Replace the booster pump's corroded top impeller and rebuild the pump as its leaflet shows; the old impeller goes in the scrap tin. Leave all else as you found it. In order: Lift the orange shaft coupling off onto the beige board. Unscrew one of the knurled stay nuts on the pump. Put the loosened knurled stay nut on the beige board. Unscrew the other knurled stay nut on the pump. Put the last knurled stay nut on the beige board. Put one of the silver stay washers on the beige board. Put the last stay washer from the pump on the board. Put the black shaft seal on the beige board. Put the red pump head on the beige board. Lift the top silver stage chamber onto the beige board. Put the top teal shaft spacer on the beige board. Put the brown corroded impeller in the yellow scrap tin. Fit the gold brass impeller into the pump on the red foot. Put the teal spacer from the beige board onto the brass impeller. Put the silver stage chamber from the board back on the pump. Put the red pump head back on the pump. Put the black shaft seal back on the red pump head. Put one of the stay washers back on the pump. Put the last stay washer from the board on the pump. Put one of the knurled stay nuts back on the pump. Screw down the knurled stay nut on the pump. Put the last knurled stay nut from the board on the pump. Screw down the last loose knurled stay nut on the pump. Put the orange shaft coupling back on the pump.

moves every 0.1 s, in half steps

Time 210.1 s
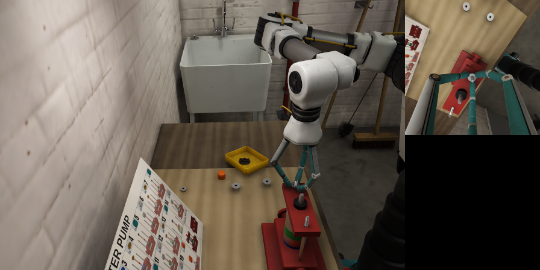C533 R550640409500600500600500496017t500485699i512507699m487508699e549570501

hold
hold
Rt500504499i495497499m504496499
Rt500502500i498499500m501499500
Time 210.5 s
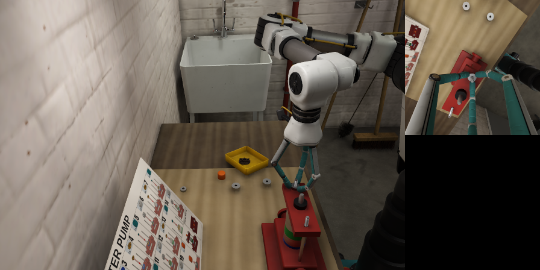C533 R550641409500600500600500496017t500485699i513507699m486507699e549570501

Rt500499500i501500500m500501500
R502494498t500499500i501501500m499501500
R502480498t500498500i502501500m499501500
R502462498t500498500i502501500m498501500
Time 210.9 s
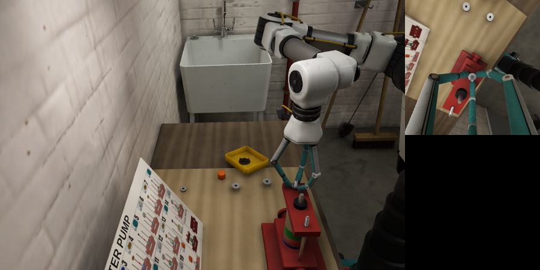C533 R550639409500600500600500496021t500483699i514508699m485509699e549569501

R500438500t500494500i506503500m495503500
R495424503t500493500i507504500m494503500
R481426517m495503500
R464444535
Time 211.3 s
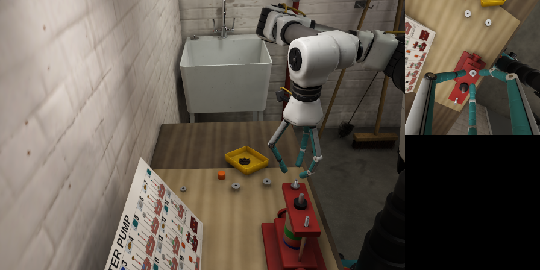C533 R548627411500600500600500496036t500475699i521512699m479512699e550564502

R440472557t500499500e516498555
R422496573e516514565
R408518581e516526567
R405532578
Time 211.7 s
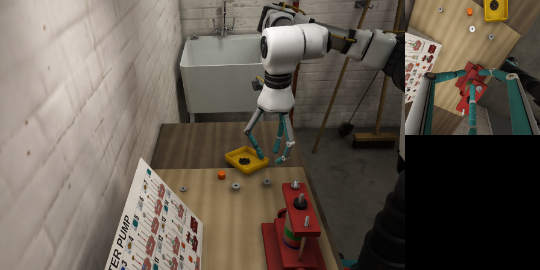C533 R537626422500600500600500496037t500475699i522512699m478513699e553565512

R403542574
R404548570
R405552566
R405556564
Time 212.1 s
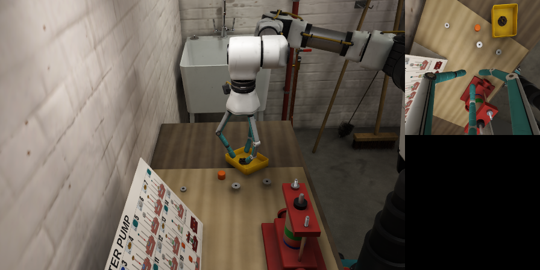C533 R517636437501600500600499496037t500475699i522512699m478513699e554572519

R405560560e503538519
R404562558e500534510
R404566556
R405566552
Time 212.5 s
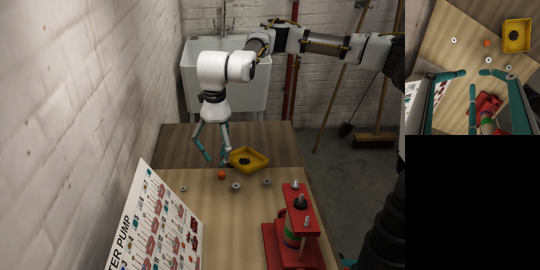C533 R499647448501600500600499496037t500475699i522512699m478513699e554579521

R407570548
R408574546
R410580543
R413582537e484540461
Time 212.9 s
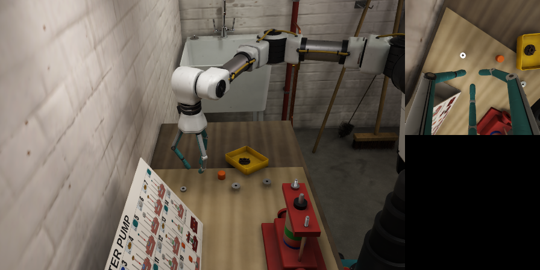C533 R483661456501600500600499496037t500475699i522512699m478513699e552587517

R422588532e483542455
R435588524e487542455
R457576515
R479558507
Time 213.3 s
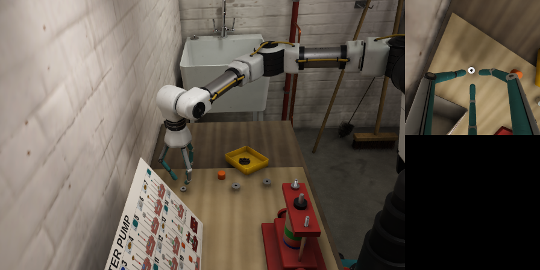C533 R472676460501600500600499496037t500475699i522512699m478513699e550594509

R494532501
hold
R502500498
hold
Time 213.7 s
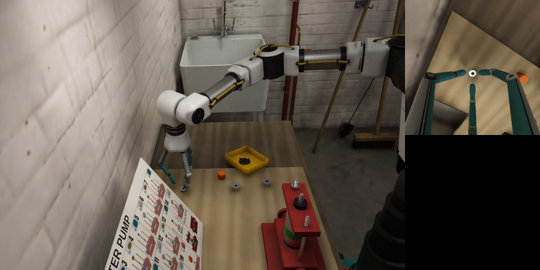C533 R471679460500600500600500496037t500475699i522512699m478513699e550596508

hold
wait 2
R502516498t500505500i496498500m504498500
R503536496
R505546497t500505500i496498500m504498500
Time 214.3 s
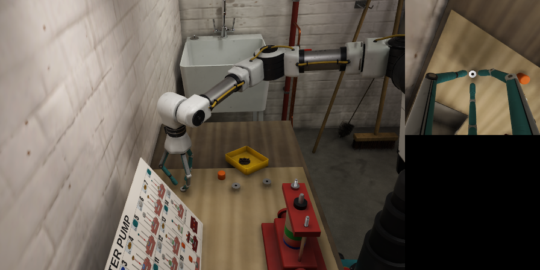C533 R471682460500600500600500496030t500479699i519511699m481511699e550598508

R503540496t500505500i496498500m504498500
R502522498t500505500i496498500m503498500
Rt500505500i496498500m503498500
Rt500505500i496497500m503498500
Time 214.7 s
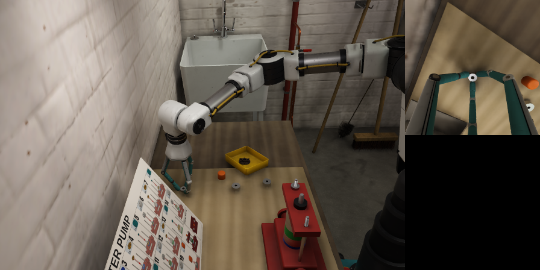C533 R471687460500600500600500496020t500485699i514509699m485509699e550600507

Rt500505500i496497500m503498500
Rt500502499i498498499m502498499
Rt500505498i492495497m507495497
Rt500506497i491494496m509495496
R503496496i492495497m508495497
R503492496
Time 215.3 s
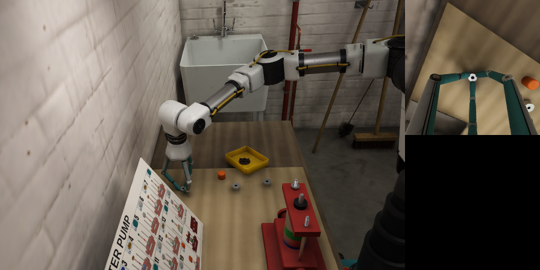C533 R471687460500600500600500496017t500486699i513508699m487508699e550600507

R502486498
R502466498
R502444498
R505412497e497456508
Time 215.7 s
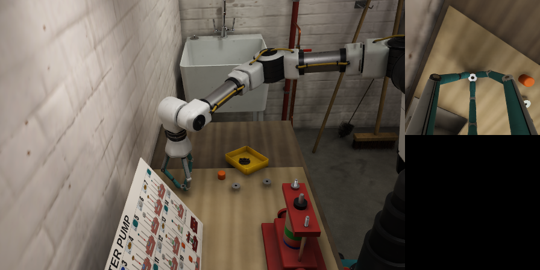C533 R471683460500600500600500496017t500486699i513508699m487508699e550598508

R507390493e498442510
R514374488e500436510
R520370479e499438504
R529370468e502440502
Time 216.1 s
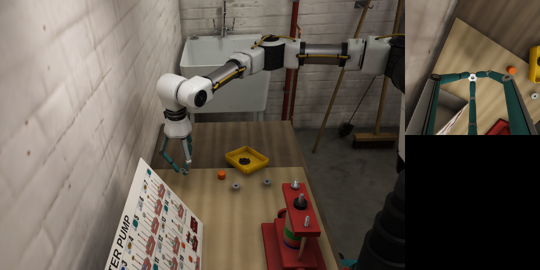C533 R473663459500600500600500496017t500486699i513508699m487508699e550588511

R537376459e502442498
R548382451e503442496
R556390442
R563400433
